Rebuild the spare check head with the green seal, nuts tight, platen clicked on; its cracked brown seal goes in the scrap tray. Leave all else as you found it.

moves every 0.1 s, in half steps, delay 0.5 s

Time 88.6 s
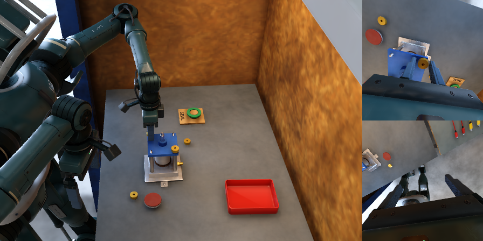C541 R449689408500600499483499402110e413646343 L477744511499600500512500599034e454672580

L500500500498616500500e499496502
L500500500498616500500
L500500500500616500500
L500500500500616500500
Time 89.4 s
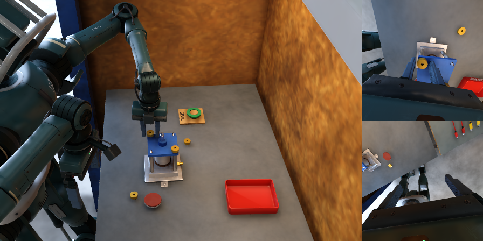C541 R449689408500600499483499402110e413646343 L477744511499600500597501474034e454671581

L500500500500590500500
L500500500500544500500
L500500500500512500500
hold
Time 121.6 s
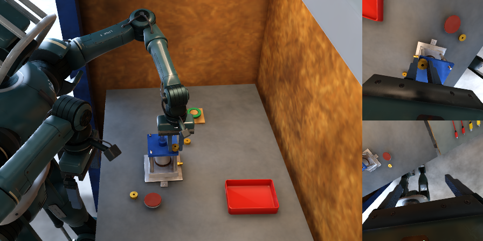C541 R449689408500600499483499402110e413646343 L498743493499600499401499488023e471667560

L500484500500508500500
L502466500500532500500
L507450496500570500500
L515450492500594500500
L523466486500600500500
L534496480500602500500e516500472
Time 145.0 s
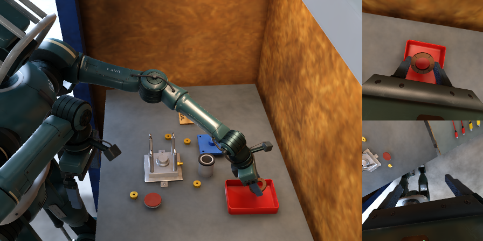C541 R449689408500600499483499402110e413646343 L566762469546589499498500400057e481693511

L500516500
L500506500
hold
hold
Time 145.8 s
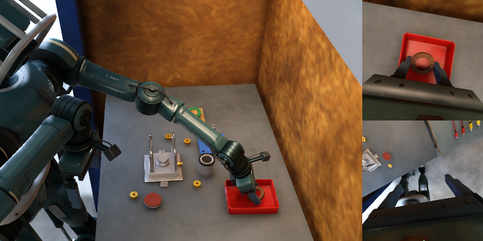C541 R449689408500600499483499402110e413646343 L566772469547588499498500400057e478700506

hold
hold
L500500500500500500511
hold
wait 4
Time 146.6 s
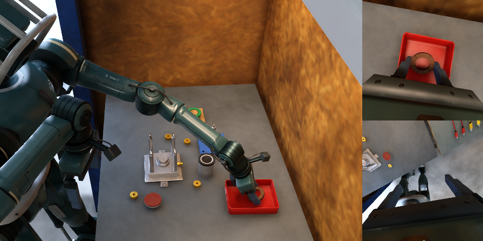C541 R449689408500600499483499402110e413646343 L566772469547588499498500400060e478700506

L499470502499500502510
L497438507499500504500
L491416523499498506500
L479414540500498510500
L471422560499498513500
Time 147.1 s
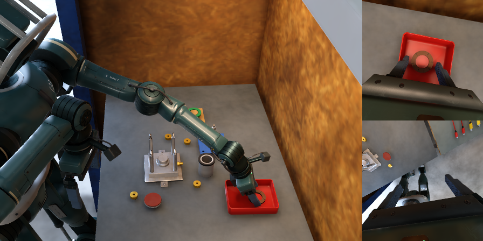C541 R449689408500600499483499402110e413646343 L566772469547588499498500400068e478700506

L463436572499498513500
L460448583498496511500
L457458588498496511500
L454468591499498513500
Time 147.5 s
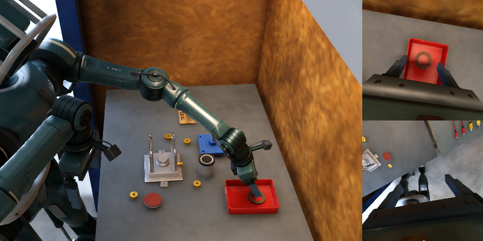C541 R449689408500600499483499402110e413646343 L563754475542591499499499400078e482689519

L452476593501498512500
L452482595501498512500
L452488595499498513500
L453494597499498513500e458488574
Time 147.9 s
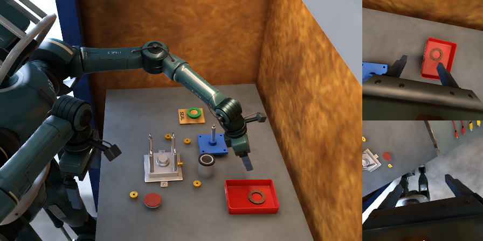C541 R449689408500600499483500402110e413646343 L556744490536593499501498400078e480680540

L453498597499498513500
L451502596501498512500
L452506595500496510500
L452512595501496512500
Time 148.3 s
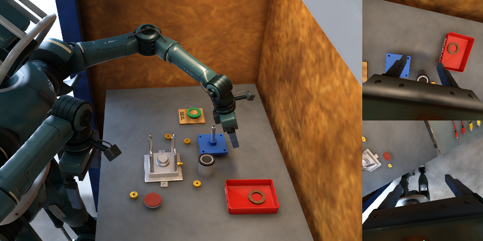C541 R449689408500600499483500402110e413646343 L546740510528596499503498400078e473677559

L452516595499498513500
L454520593499498513500
L454526591500498510500
L455534589500498510500
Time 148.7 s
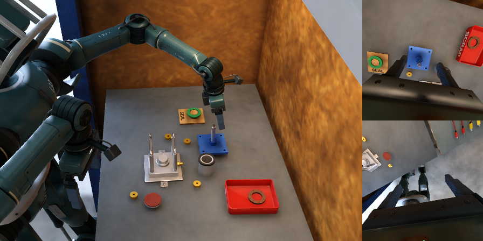C541 R449689408500600499483499402110e413646343 L536740531520598499505498400078e462676573

L456542586501498512500
L461554579501498512500
L465564568500498510500
L475568549500496510500
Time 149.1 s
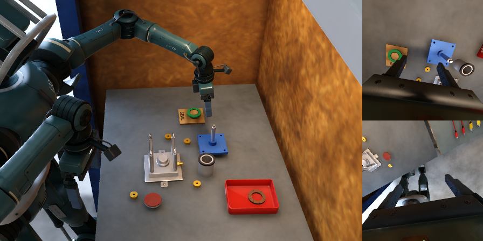C541 R449689408500600499483499402110e413646343 L524745554511599499506498400078e451678583

L484560528500496510500
L494536510
hold
hold
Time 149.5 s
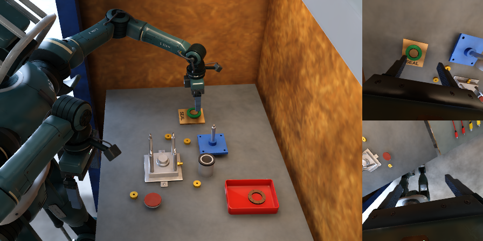C541 R449689408500600499483499402110e413646343 L517756568504600499508499400078e444681588

hold
L500500500
hold
hold
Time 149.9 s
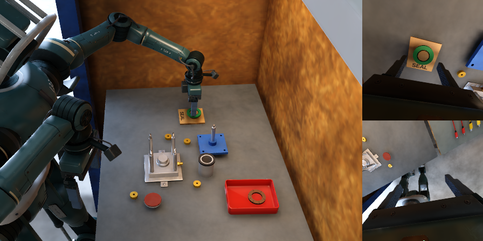C541 R449689408500600499483499402110e413646343 L515764572500600499510499400078e446683587

L508508500
L515516501e522498487
L511526502e522500487
L504530501e511508493
L498528500
L500514500
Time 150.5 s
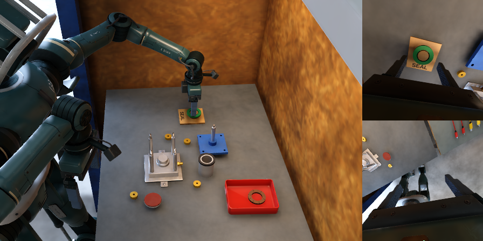C541 R449689408500600499483499401110e413646343 L516765572500600499510499400078e446684586

L502504500
hold
hold
hold
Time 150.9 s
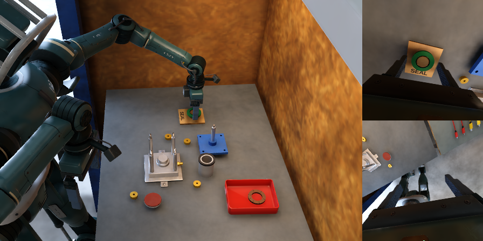C541 R449689408500600499483499402110e412647343 L517771572500600499510499400078e449685585

L498502500500500500472
hold
L500500500
hold
hold
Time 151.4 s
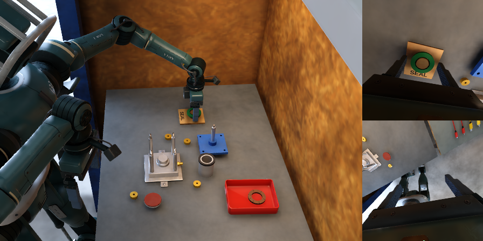C541 R449689408500600499483499402110e413647344 L517771572500600499510499400078e450685584

hold
hold
L500500500500500500490
hold
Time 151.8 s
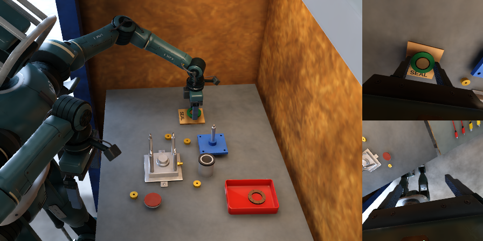C541 R449689408500600499483499402110e412647344 L517771572500600499510499400057e450685584

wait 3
L500480500
L499458496
L493436479
L482426459
L476424440
L471434427
L466444416
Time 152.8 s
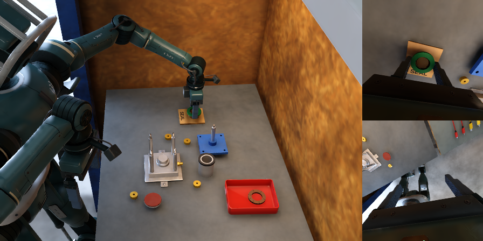C541 R449689408500600499483499402110e412647344 L517767572500600499510499400057e448684585

L463454410
L462460408e512484491
L464466406
L461470404
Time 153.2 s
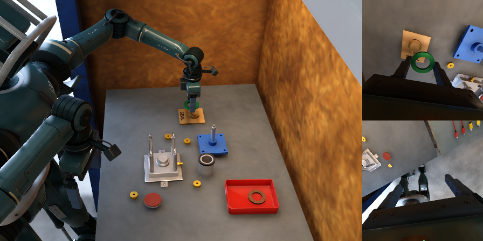C541 R449689408500600499483499402110e413647344 L511750558500600499510499400057e444680588

L461476402
L461482402
L461490402500500500500
L460498400e548484460
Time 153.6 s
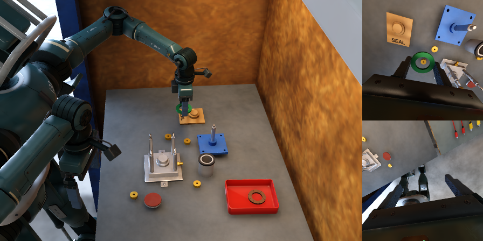C541 R449689408500600499483499402110e413647344 L503742538500600500510500400057e445677587

L461508404
L468526423
L477546446
L488570474
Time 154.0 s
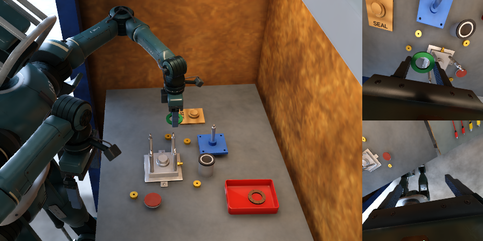C541 R449689408500600499483499402110e413647344 L495738520500600500510500400057e453675582

L496588491
L500582500
L500562502
L500532500
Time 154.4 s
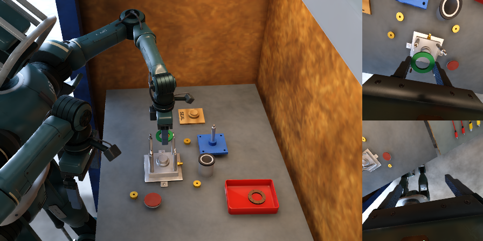C541 R449689407500600499483499402110e413647344 L488744503499600500510500400057e463675573

L500510500
hold
hold
hold
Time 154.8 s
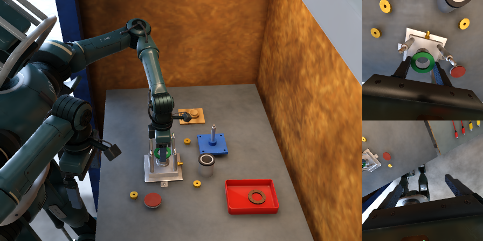C541 R449689408500600499483499402110e412647344 L487760502499600500510500400057e465682570

L500500500
L500502500
L500508500
L500514500
L500514500
L500510500
hold
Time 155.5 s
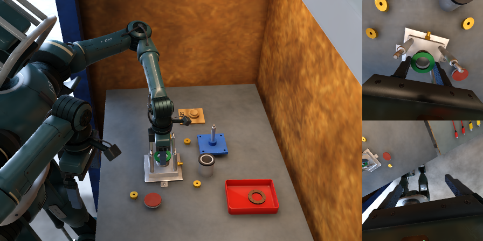C541 R449689408500600499483499402110e412647344 L487762502499600500510500400057e465683570

hold
hold
L500508500
L500516500
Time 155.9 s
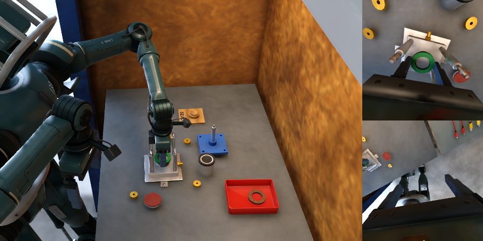C541 R449689408500600499483499402110e412647344 L487764502499600500510500400057e465684570

L500514500
L500504500
hold
hold
L500502500500502500511
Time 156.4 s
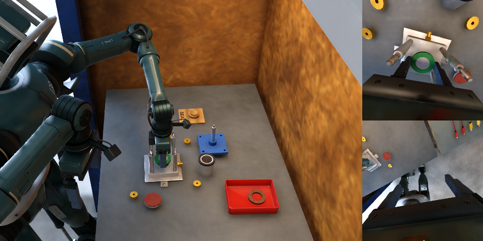C541 R449689408500600499483499402110e412647344 L487766502499600500510500400057e466685569

hold
hold
hold
L500488500e500490500
L500468500e499480502
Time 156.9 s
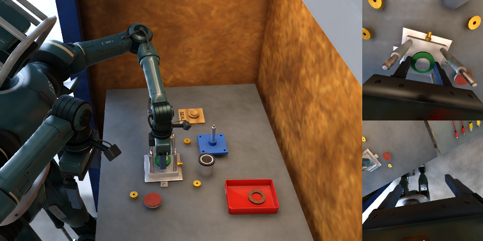C541 R449689408500600499483499402110e412647344 L487767502499600499509499400062e466685569

L500464500
hold
L502494500
hold
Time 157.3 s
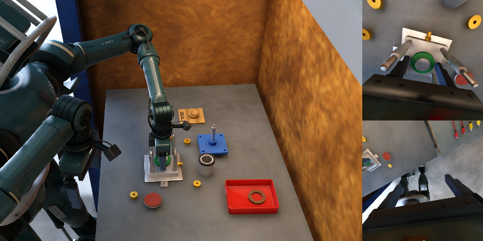C541 R449689408500600499483499402110e412647343 L487766502499600499509500400068e466684569

L500500500
L500486500500500500460
L500458500500500500460
L502430500500498500460
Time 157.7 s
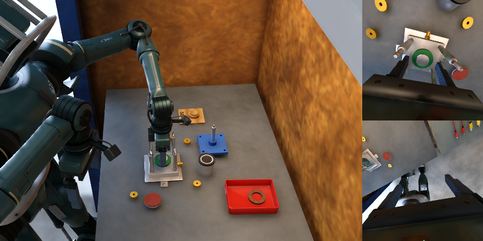C541 R449689408500600499483499402110e412647343 L488761502499600499509500400068e465682570

L504414499500498500460
L518418498500500500460
L534436496500502500462
L556462493e515476478
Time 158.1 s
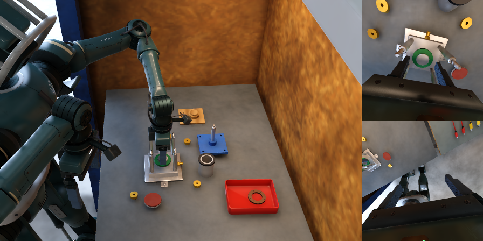C541 R449689408500600499483499402110e412647343 L488755502499600499509499400052e465680571

L576486492e525490467
L588508492e530502460
L591526493
L589540494
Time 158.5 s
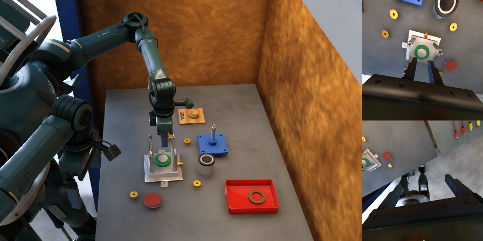C541 R449689408500600499483499402110e412647343 L491740502500600499509499400020e464674571

L585550493500500500500
L570556494
L550554494
L530542497
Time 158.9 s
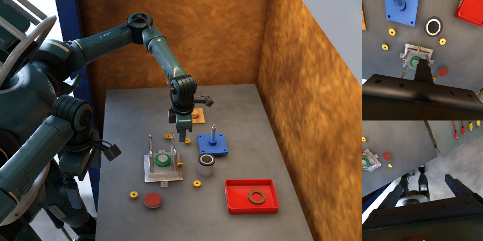C541 R449689408500600499483499402110e412647344 L509741500499600499509499400000e470674563

hold
hold
L500500500
hold
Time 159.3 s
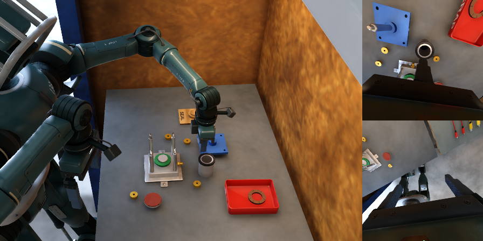C541 R449689408500600499483499402110e412647344 L524752498498600499509499400000e476680553

hold
L500508500
L502516500
L502524501
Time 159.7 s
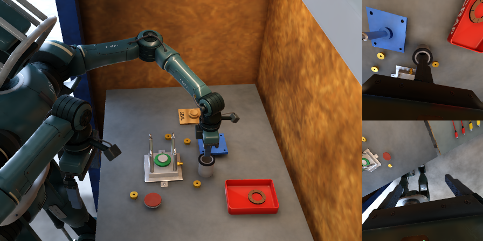C541 R449689408500600499483499402110e412647344 L526754498499600499509499400000e476681552

L500528502
L498530500
L500528500
L500522500
L500514500
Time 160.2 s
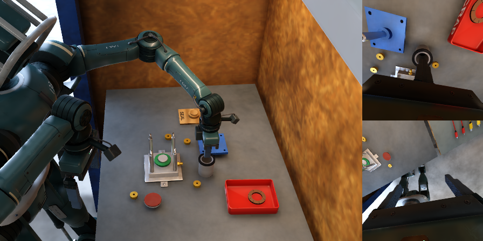C541 R449689408500600499483499402110e412647344 L526756498499600499509499400000e476683552

L500508498
hold
L500500500
hold
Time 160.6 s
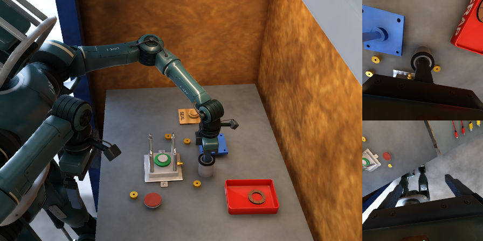C541 R449689408500600499483499402110e412647344 L526762498499600499509499400000e477686551

hold
hold
L500500500500500500515
hold
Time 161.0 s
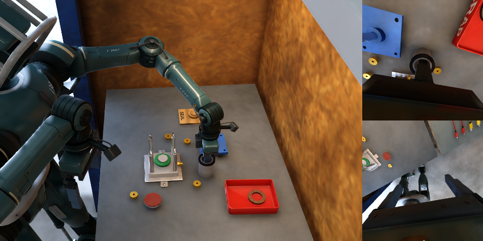C541 R449689408500600499483499402110e412647344 L526764498499600499509499400000e477686551

hold
hold
hold
hold
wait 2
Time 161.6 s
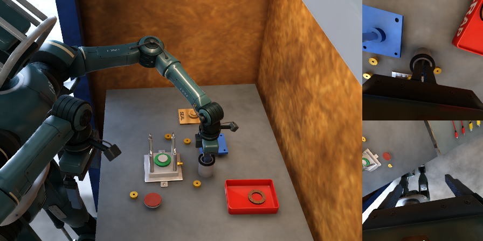C541 R449689408500600499483499402110e412647344 L526764498499600499509499400011e477686551

L500482500
L498462500
L496434499
L490414500
L480404501e489446521
L468406503e484446526
L454412505e479460534
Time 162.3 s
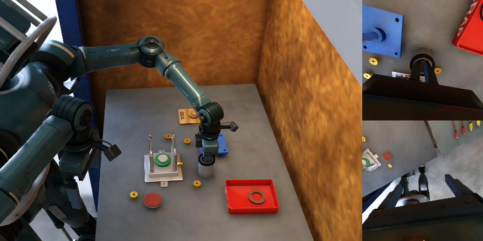C541 R449689408500600499483499402110e412647344 L526762498499600499509499400012e476684552

L440420506e474466539
L426438507
L414454508
L407480507
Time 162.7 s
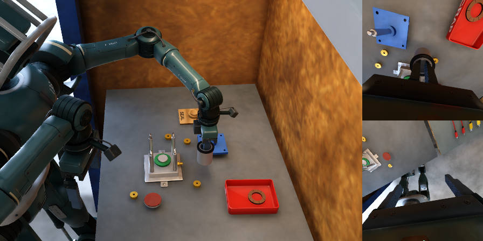C541 R449689408500600499483499402110e412647344 L522744498500600499509499400012e474674556

L408504509
L424530508
L444550505
L467572501e497522507
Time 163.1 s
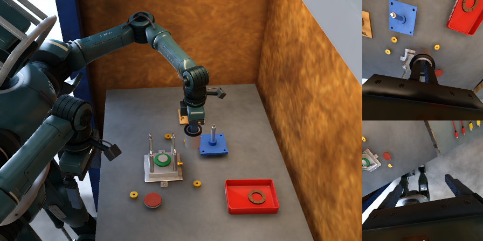C541 R449689408500600499483499402110e412647343 L508728500500600499509499400012e467669565

L486582501500500500500
L496572501
L498554500
L500530500
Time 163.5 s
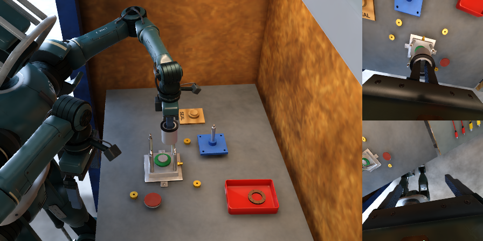C541 R449689408500600499483499402110e412647343 L490733502500600499509500400012e462671572

hold
hold
hold
hold
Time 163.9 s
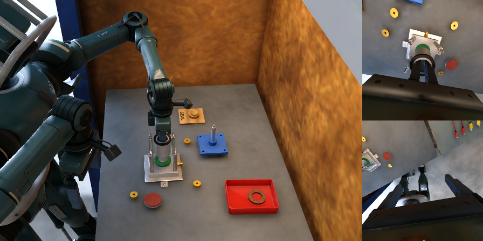C541 R449689408500600499483499402110e412647343 L488748502500600499509500400012e463676572

hold
L500502500
L500506500
L500508498
L500508498
L500510500
L500510500
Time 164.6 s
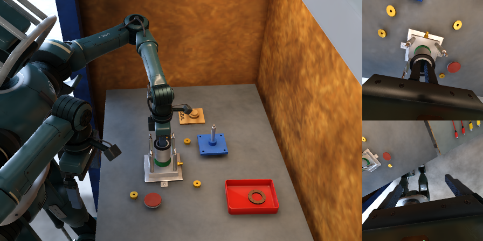C541 R449689408500600499483499402110e412647343 L488749502500600499509499400012e464677572

L500508500
hold
hold
L500502500500500500494
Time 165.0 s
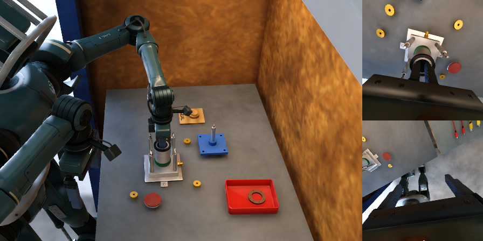C541 R449689408500600499483499402110e412647343 L488751502500600499509499400012e464678571

L500502500500500500494
L500502500500500500495
hold
L498486500
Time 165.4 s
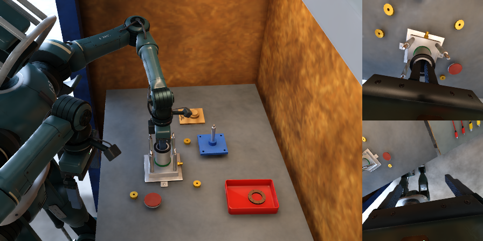C541 R449689408500600499483499402110e412647343 L488752502500600499509499400012e464678571

L500462500
L500458500
L500478500
hold
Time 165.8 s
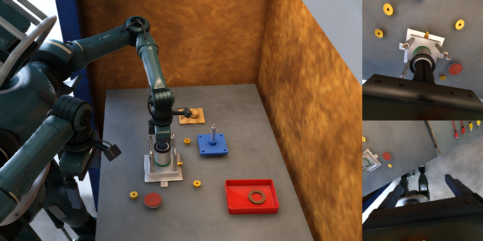C541 R449689408500600499483499402110e412647343 L488753502500600499509499400000e464679571

hold
L500500500
L500482500500500500534
L500450500e495474503
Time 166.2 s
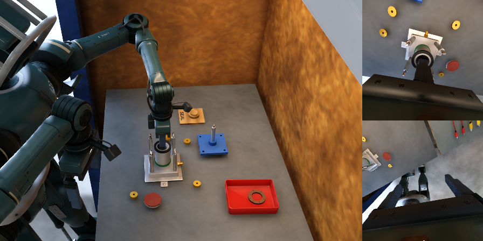C541 R449689408500600499483499402110e412647343 L488746502500600499509499400000e463676572

L505430503
L510430506
L531444517
L561464533
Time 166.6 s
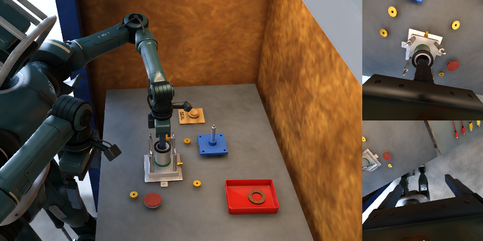C541 R449689408500600499483499402110e412647343 L488745502500600499509499400000e463676572

L583484546
L592498552
L592508552
L592516552
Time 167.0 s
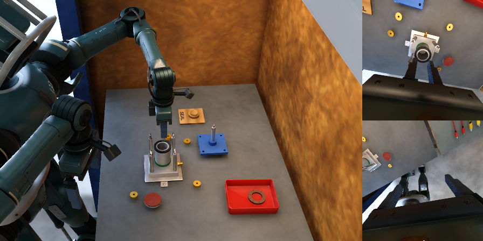C541 R449689408500600499483499402110e412647343 L491731504500600499509499400034e461670573

L592524552502500500500e521504477
L592530550
L578538543
L557548532
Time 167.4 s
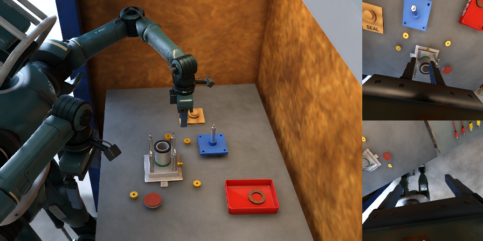C541 R449689408500600499483499402110e412647343 L510729514499600499509499400034e462671573

L535540518
L516520507
hold
L498502500500498500500
